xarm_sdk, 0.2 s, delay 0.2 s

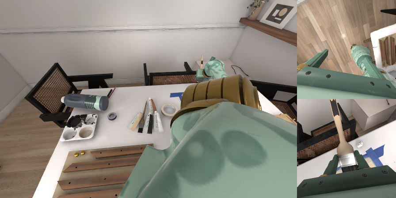R 116 -856 865, 22 -60 -77, -94 -34 0, 50. L 385 432 1181, 0 0 -100, 0 -100 0, 110. Base. Head -62 45. Camera 109 -72 1362, 33 -62 -71, -88 -47 0
right.set_servo_cartesian([115.9, -856.1, 865.2, 180.0, -39.5, -70.2])
right.set_gripper_position(387)
left.set_servo_cartesian([385.1, 432.2, 1181.5, -179.9, 0.0, 0.0])
left.set_gripper_position(850)
base.move(0.0, 0.0, 0.0)
head.move(-61.7, 45.4)

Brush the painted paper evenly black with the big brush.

right.set_servo_cartesian([184.8, -781.4, 876.9, 180.8, -40.0, -65.2])
right.set_gripper_position(311)
left.set_servo_cartesian([385.4, 432.5, 1181.7, -180.0, 0.0, 0.0])
